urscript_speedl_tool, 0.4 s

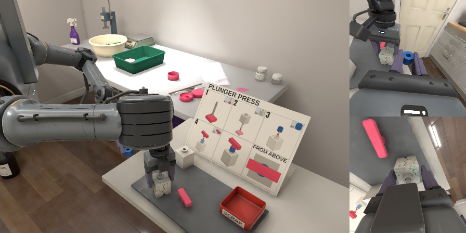R -48 679 657, 0 100 0, -91 0 -42, 68. L -158 591 705, 40 26 -88, -91 0 -42, 26. Base. Camera 741, 0 54 84, 100 0 0

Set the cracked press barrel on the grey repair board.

speedl(in_tool([0.000, 0.000, 0.001, 0.00, 0.00, 0.00]), a=5) # right
rq_move(137) # right
speedl(in_tool([0.000, 0.000, 0.000, 0.00, 0.00, 0.00]), a=5) # left
rq_move(254) # left
set_base([0.000, 0.000, 0.000])
